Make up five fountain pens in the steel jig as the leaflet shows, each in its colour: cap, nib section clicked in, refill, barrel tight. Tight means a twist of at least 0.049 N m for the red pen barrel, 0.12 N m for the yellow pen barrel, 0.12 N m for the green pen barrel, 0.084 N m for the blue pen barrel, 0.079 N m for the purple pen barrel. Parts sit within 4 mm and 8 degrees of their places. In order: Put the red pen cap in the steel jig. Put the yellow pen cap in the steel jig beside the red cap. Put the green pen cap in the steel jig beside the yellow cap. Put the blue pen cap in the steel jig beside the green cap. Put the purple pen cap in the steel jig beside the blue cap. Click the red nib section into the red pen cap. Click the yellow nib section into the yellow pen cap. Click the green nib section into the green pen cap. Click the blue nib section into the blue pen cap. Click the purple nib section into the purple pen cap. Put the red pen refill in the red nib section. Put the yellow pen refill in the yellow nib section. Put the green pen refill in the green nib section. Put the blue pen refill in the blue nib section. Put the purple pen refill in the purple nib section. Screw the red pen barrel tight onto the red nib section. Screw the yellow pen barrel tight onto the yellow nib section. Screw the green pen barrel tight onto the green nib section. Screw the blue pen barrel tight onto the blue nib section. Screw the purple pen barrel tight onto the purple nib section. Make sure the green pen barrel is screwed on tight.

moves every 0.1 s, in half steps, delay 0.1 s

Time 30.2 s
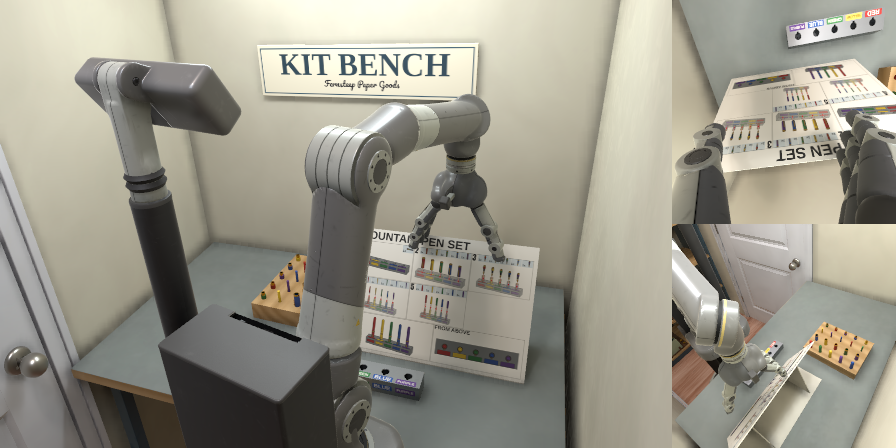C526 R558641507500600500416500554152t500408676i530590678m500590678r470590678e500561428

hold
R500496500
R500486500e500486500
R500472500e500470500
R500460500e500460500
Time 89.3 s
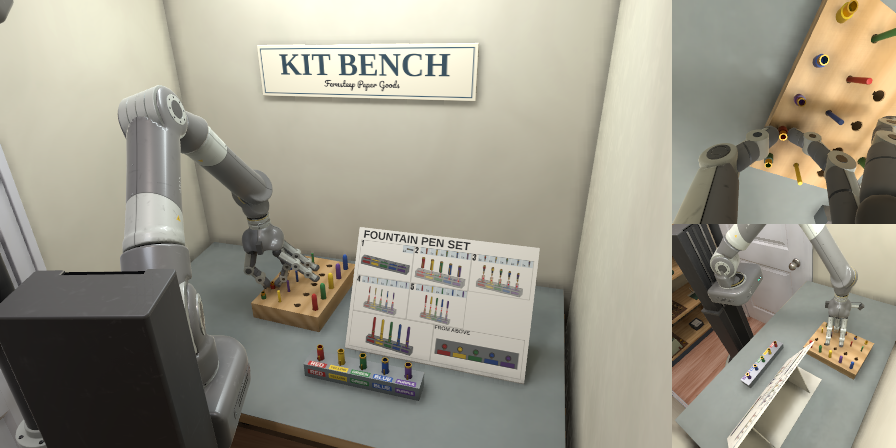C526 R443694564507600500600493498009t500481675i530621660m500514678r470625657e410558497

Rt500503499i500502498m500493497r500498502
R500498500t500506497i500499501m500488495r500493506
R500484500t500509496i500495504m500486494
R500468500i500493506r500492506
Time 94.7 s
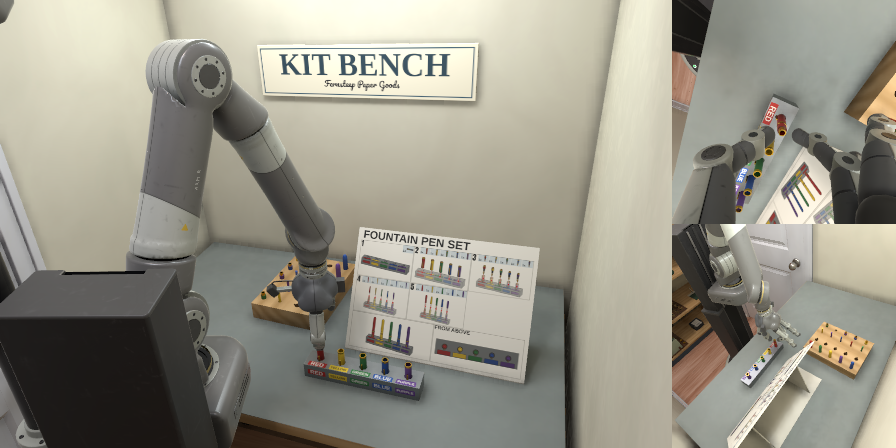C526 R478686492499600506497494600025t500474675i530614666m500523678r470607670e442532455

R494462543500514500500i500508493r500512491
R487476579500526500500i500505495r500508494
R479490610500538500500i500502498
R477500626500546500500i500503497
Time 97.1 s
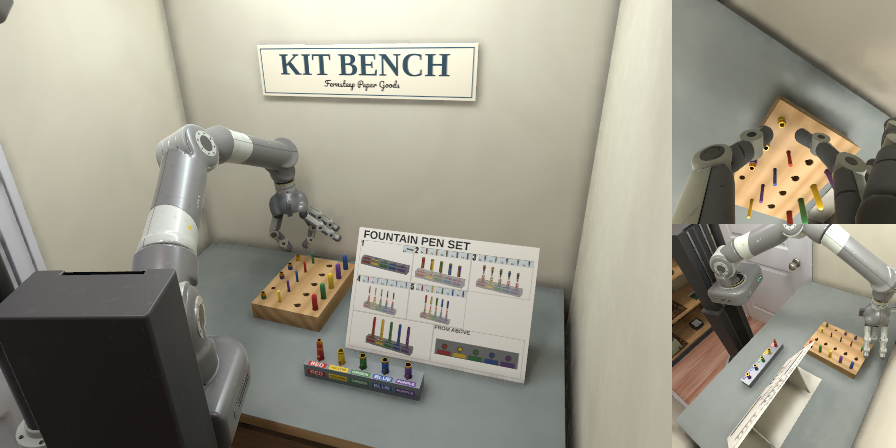C526 R459686599507600501599493511028t500473676i530625657m500525678r470623659e418582513

R500534500t500505500m500496500
R500532500t500505500m500496500
R500524500t500505500m500496500
R500516500t500505500m500496500
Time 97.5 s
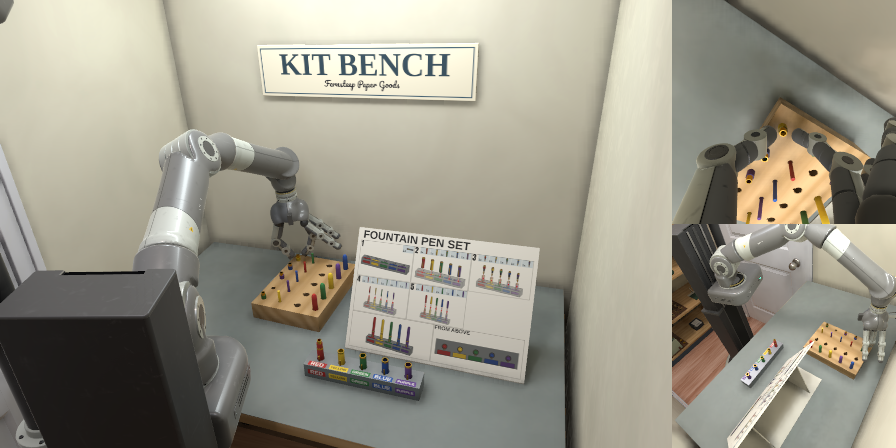C526 R459692599507600501599493511019t500478676i530625657m500521678r470622660e418585515

Rt500505500m500496500
Rt500505500m500496500
Rt500499500m500496500
Rt500499500m500495500
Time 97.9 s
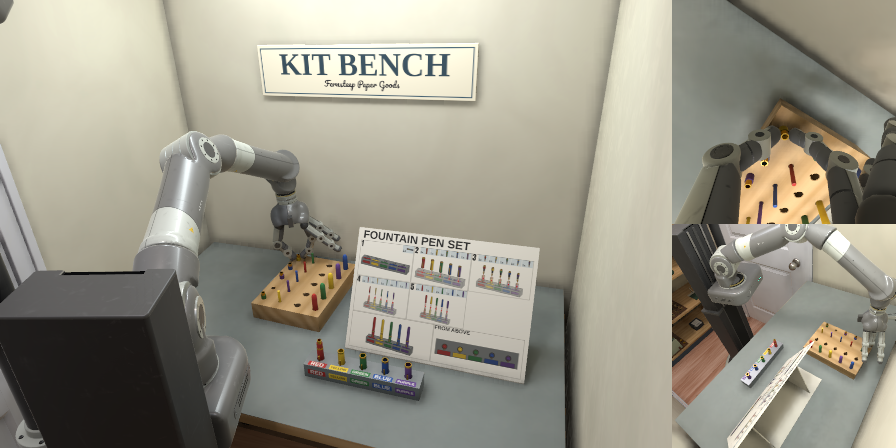C526 R459694599507600501599493511009t500484676i530625657m500516678r470622660e418586515

Rt500504498i500499501m500496498r500502498
R500498500t500509497i500494505m500492496r500499501
R500486500t500512495i500493506m500488494r500495504
R500470500t500510496i500492506r500492506
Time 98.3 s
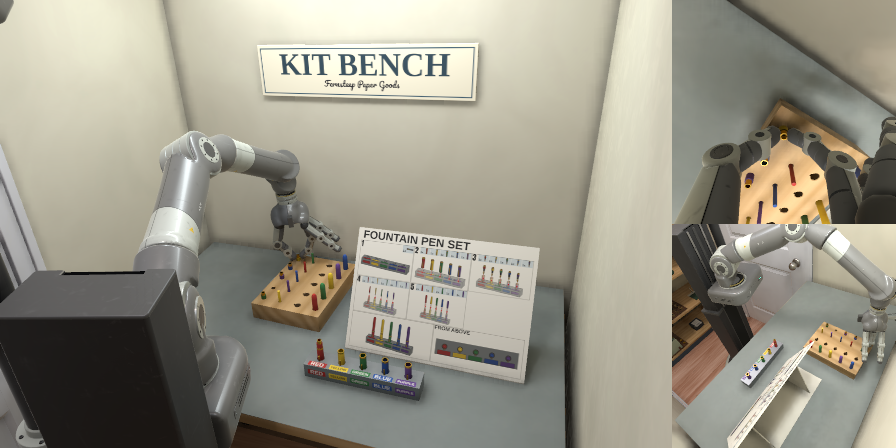C526 R459694599507600501599493511006t500484676i530621660m500514677r470620661e418586515

R500450500i500492506r500491506
R500436498500498500500i500492506r500492506
R499426484500488500500i500492505r500492505
R497422466498476500500i500492505r500492505
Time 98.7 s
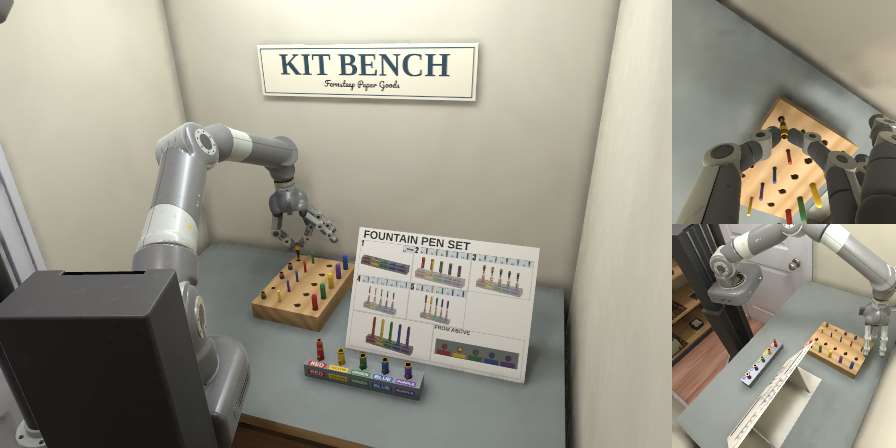C526 R459682599507600501599493513005t500485675i530612667m500513677r470611668e418581513

R495434436498466500500i500492505r500495503
R494454408498460500500i500492505r500494503
R495476390498452500500i500492505
R500492380498446500500
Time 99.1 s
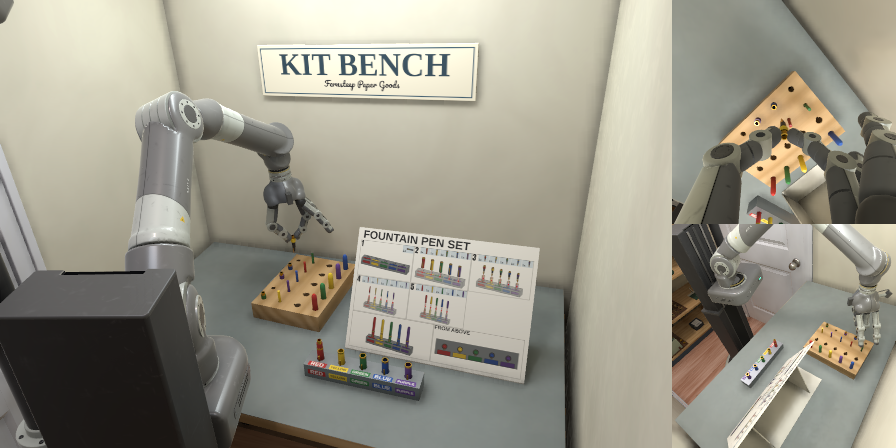C526 R458670586507600503593493535005t500485675i530603672m500513677r470603673e416562501

R505504371498440500500r500496502
R513506368498436500500
R519506368498432500500i500500499r500496502
R527506369498432500500
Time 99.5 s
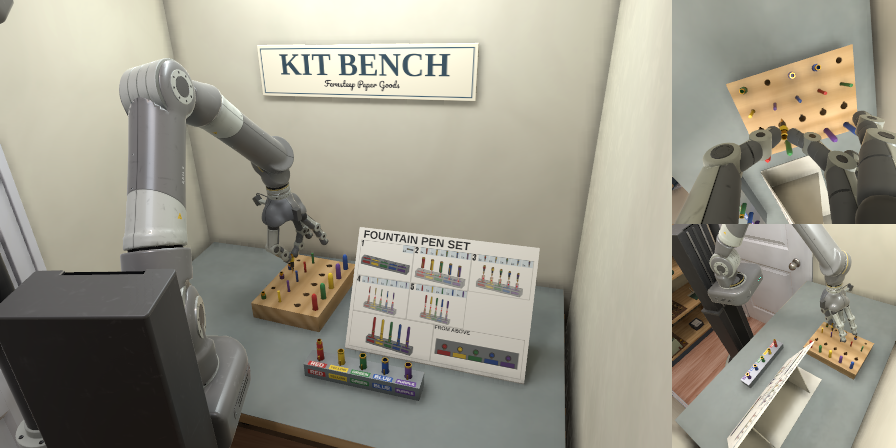C526 R459670555505600507563492577005t500485675i530598676m500513677r470598675e420543482

R533506373496434500500i500499500
R539506374496436500500i500497501r500498500
R548506377498440500500
R554506379498444500500
